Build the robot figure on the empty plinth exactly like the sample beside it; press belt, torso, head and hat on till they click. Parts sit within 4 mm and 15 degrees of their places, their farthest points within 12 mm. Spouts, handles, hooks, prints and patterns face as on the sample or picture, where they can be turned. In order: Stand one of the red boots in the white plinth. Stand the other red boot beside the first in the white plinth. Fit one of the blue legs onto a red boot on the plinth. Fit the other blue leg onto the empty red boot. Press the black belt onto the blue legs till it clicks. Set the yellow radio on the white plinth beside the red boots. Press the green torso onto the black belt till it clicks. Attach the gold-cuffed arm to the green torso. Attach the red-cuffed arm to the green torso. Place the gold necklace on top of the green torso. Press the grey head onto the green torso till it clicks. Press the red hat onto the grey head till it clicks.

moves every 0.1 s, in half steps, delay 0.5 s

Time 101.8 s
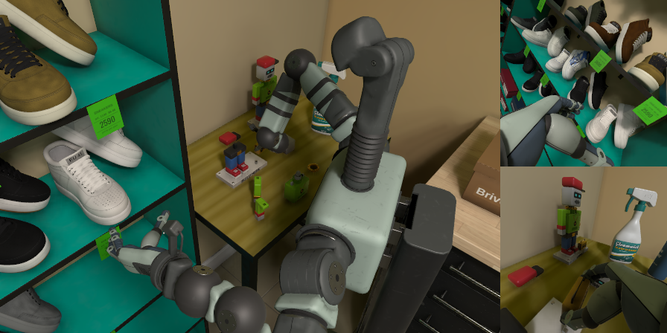C541 R513727530450576541565500576054t512505605i520571605m505571605r491536547e529636501 L452639365484513598594470519081t513510603i518411604m503411605r489410602e506671284

hold
hold
hold
R501502503497498501500
R501504505496496500500e502492497
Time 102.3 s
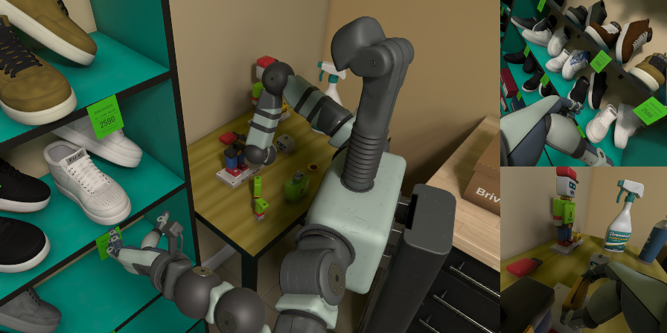C541 R509732526454577544570501572054t513505605i520571605m505571605r491536547e521637494 L452639365485513598594470519081t513510603i518411604m503411605r489410602e506671284

R504508505e494494490
R503508502e489500487
R502510501498500499500
R502512501
R504512500
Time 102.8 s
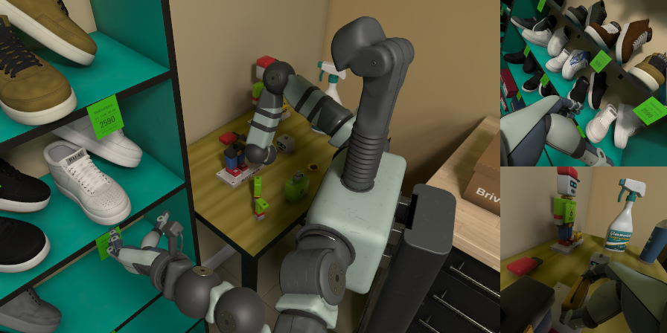C541 R509732527453578542569502573054t513505605i520571605m505571605r491537546e522637494 L452639365485513598594470519081t513510603i518411604m503411605r489410602e506671284

R503512499
R502510501
R502508501t500518499m500491498
R502504501
hold
